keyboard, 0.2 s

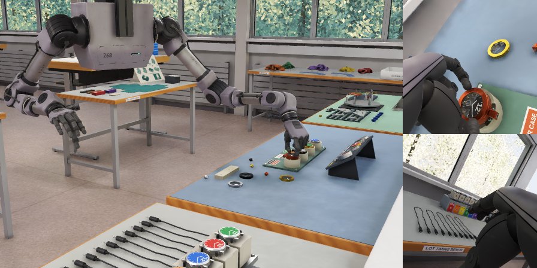R -394 373 1404, 46 78 -42, 33 -59 -74, 96, tips 15 -12 123, 26 105 124, 5 106 125, -16 106 122, -40 102 103. L 362 513 1698, 0 100 0, -35 0 94, 27, tips 13 -19 109, 24 -76 110, 5 -45 63, -12 -43 56, -28 -41 51. Base. Camera 563, 0 24 97, 100 -1 0

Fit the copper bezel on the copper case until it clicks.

L> x14 thumb 0 1 0
